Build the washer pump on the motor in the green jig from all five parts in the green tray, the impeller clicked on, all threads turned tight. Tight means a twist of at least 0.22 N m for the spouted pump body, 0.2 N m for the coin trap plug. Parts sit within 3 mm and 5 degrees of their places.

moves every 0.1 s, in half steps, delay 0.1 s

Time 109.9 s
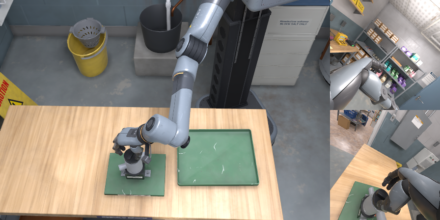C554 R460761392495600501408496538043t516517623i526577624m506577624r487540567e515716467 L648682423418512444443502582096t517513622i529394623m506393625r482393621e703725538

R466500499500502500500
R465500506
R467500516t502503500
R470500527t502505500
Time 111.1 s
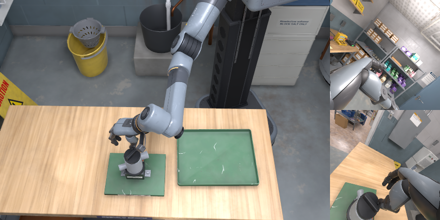C554 R459761401495600501408496540038t516523623i526577624m506577624r487540567e512723476 L647681423418512444444502583096t517513622i529394623m506393625r482393621e703725538

R515502468t499493500
R505500462t500492500
R490500464t501493500
R476500467t503494501
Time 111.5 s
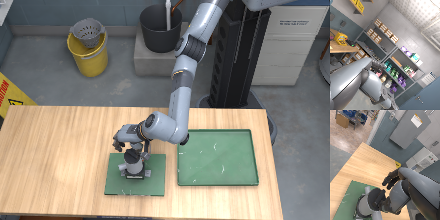C554 R460762394496600501408496539045t513516623i526577624m506577624r487540567e515718469 L648681423418512444443502582096t517513622i529394623m506393625r482393621e703725538

R466500480t504497501
R463500496t505500501
R464500513t504503500
R467502524t504505500
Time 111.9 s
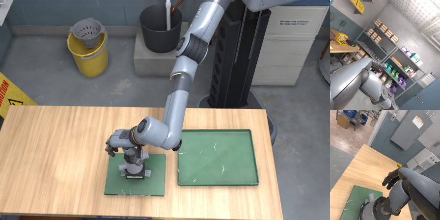C554 R454762392496600501408496539051t517509624i526577624m506577624r487540567e514713465 L648682423418512444443502582096t517513622i529394623m506393625r482393621e703725539

R478502534t502507500 L497500500
R492500539t501509500
R505502539t499510500
R519502536t497509499
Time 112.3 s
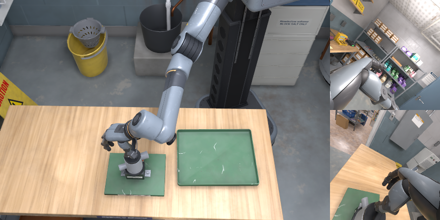C554 R451762399495600500408496539044t522517624i526577624m506577624r487540567e511719473 L647682423418512444443502582096t517513622i529394623m506393625r482393621e703726538

R530502524t495504499
R534500510 L503498503
R530502500t496497500e502508507 L504500501
R521500495t496495500
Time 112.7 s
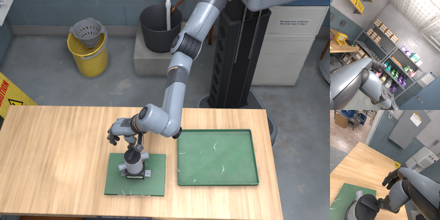C554 R457762402495600500408496540037t518523623i526577624m506577624r487540567e511723477 L648681423418512444444502583096t517513622i529394623m506393625r482393621e703725538

R510488498t497493501
R506476497500498500500t499499501i500499500m500498500
R501476496500490500500t501503501i499493500m500492500
R501482496500482500500t502504500i499490500m500495500
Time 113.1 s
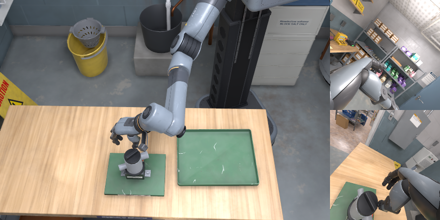C554 R459759401495600501407496536037t515521624i526575624m506574624r487540567e511723478 L648682423418512444443502582096t517513622i529394623m506393625r482393621e703725539

R503490497500466500500t502505500i500496500m500495500 L500500500
R503496494501448499500i500496500m500496500
R503500494501430499500t501505499i500499500m500497499
R504500493499414499500t500501500i500500501m500499500e457508580
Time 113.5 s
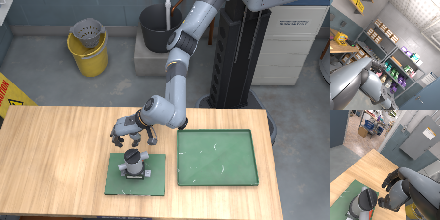C554 R460758400496600500400496507027t517526624i526569624m506568624r487540567e508724483 L648682423418512444443502582096t517513622i529394623m506393625r482393621e703726539

R505500494499402499500t500504499i500499500m500498500e451498588
R507498493500394497500t501514496i499493498m500493498r500500498e450486579
R505498491500390497500t500501500i500498500m500499500r500499500e451474566
R505498488500390500500t500495502r500500501
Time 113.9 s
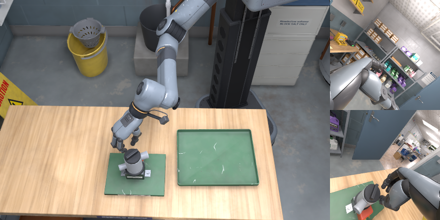C554 R461758398499600499429499430013t518535621i525565624m506564623r487540566e495722504 L648682423418512444443502582096t517513622i529394623m506393625r482393621e703726538

R505498488500392500500r500500501
R504498490499394499500
R502498491499400499500
R504496490500406500500
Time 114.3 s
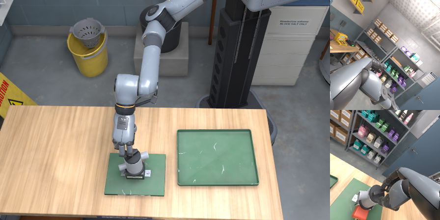C554 R462758396499600500500500400023t517527624i525567625m506567624r487540567e487712505 L648682423418512444443502582096t517513622i529394623m506393625r482393621e703726538

R504496490500418500500
R505496491501432499500
R504498493501452499500
R504498493500470500500
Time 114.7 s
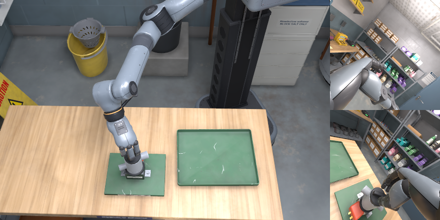C554 R463758394500600500550500413023t517527624i525567625m506567624r487540567e487705493 L648682423418512444443502582096t517513622i529394623m506393625r482393621e703726538

R503498497500486500500
hold
hold
hold
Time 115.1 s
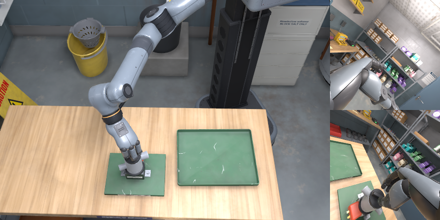C554 R463757394500600500555500417023t517527624i525567625m506567624r487540567e488704490 L648682423418512444443502582096t517513622i529394623m506393625r482393621e703726538

hold
R500504500
R499512501
R499518501t500507500i500495500m500496501
R497518500
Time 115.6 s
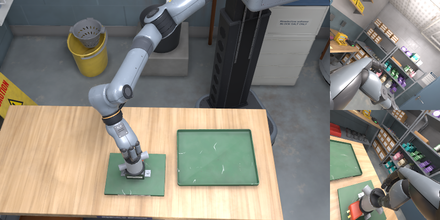C554 R463760394500600500555500416021t517528624i525566625m506566625r487540567e489705490 L648682423418512444443502582096t517513622i529394623m506393625r482393621e703726538

R497516500t500507500i499494500m500495500
R500512500t500506500i499494500m500494500
R501508501t500506500i499494500m500499500
Rt500501499i499494499
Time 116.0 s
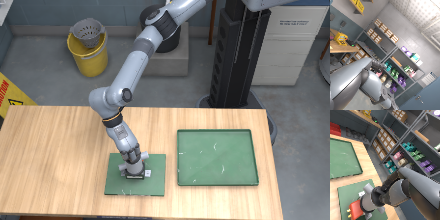C554 R463762393500600500555500416009t517534625i525559625m506561626r487540567e489706489 L648682423418512444443502582096t517513622i529394623m506393625r482393621e703726538

Rt501511496i500495498m500494497r500500499
Rt503523491i499489496m500488495r500500497
R500502500t504533485i499484493m500483492
Ri499484493r500500497
